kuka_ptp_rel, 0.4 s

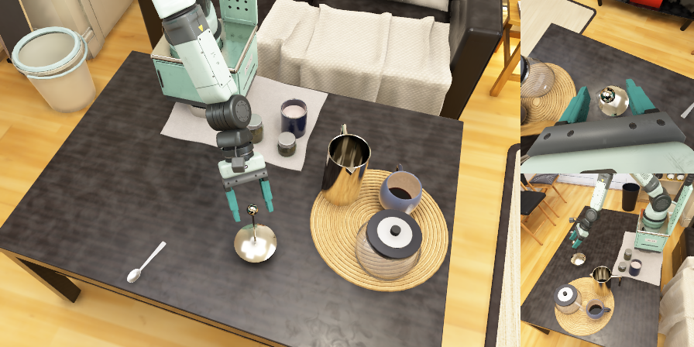R joints -15 40 23 115 -143 18 -46, 482 292 205, 54 36 -76, 56 -83 0, 66. Camera 923 465 1047, -53 -18 -83, -28 96 -3

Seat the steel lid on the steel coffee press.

PTP_REL {A1 -0.06, A2 0.06, A3 -0.05, A4 -0.09, A5 0.05, A6 -0.04, A7 -0.04}
GRIP(26.0)
